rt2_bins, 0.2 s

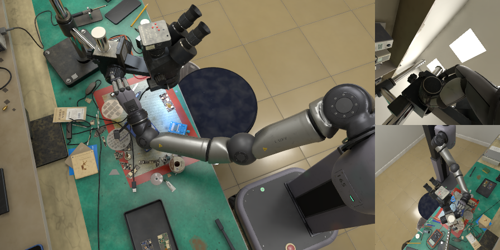R 560 -532 234, 6 -100 -7, 9 -6 99, 29, tips 12 10 105, 13 67 106, 6 37 61, -9 34 54. Camera 534 -1 1029, -14 -36 -92, -93 36 0

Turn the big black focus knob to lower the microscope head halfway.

0 128 128 128 127 128 127 212 128 133 125 129 122 126 128 128 127 128 128 127
